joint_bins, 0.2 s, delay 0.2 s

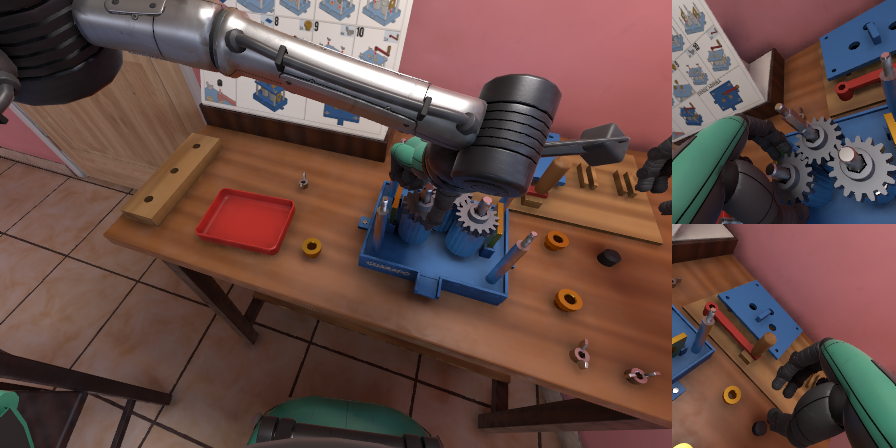R joints 139 104 -117 134 73 -72 31, 416 -345 993, 0 0 -100, 100 4 0, 18, tips 15 30 124, 24 64 125, 6 63 125, -10 40 66, -21 39 60. L joints 111 9 -101 110 63 -91 112, 426 -81 937, 1 1 -100, -99 -16 -1, 57, tips 15 -11 124, 24 -82 125, 6 -82 125, -10 -41 60, -22 -40 54. Torso joints 225. Base. Head 6 46. Camera 142 9 1265, 58 8 -81, 11 -99 -2

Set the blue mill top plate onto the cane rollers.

129 128 129 128 129 127 128 48 128 128 128 128 128 128 128 128 128 128 128 128 128 128 128 139 132 136 130 140 124 123 152 128 128 128 128 128 128 128 128 128 128 128 129 128 128 129 127 128 128 128 128 128
